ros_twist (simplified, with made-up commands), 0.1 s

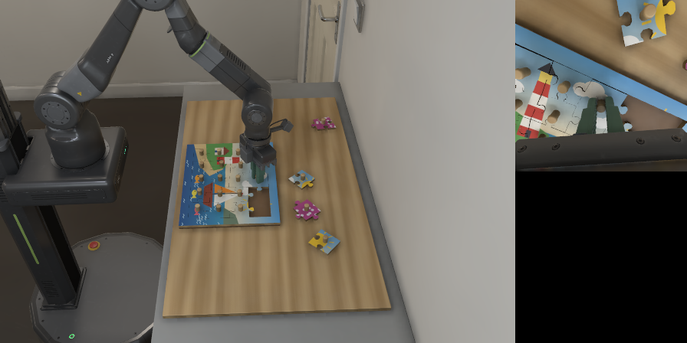R 566 -119 37, 0 0 -100, 50 -87 0, 12. Base. Camera 522 -1129 975, 3 74 -67, 100 -5 -1

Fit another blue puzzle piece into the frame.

twist: {linear: {x: 0.000, y: 0.000, z: 0.000}, angular: {x: 0.00, y: 0.00, z: 0.00}}
gripper: {position: 0.027}
cmd_vel: {linear: {x: 0.000, y: 0.000}, angular: {z: 0.00}}
